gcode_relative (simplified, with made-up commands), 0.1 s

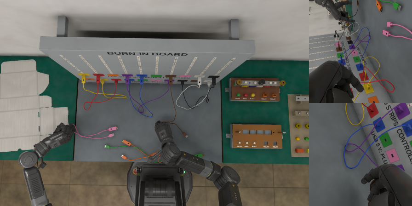R 395 3 76, 13 -22 -97, 87 50 0, 58, tips 15 -3 124, 15 96 125, 6 44 74, -10 40 66, -21 39 60. L 411 482 163, 81 0 -59, 0 100 -1, 17, tips 15 -24 124, 15 -69 125, 6 -43 74, -10 -40 66, -21 -39 60. Base. Camera 383 61 1275, 13 -1 -99, 1 -100 1

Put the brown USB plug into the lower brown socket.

T1 G91 G1 X0.0 Y0.0 Z0.0 A0.0 B0.0 C0.0 S58.8
T2 G91 G1 X0.0 Y0.0 Z0.0 A0.0 B0.0 C0.0 S16.5
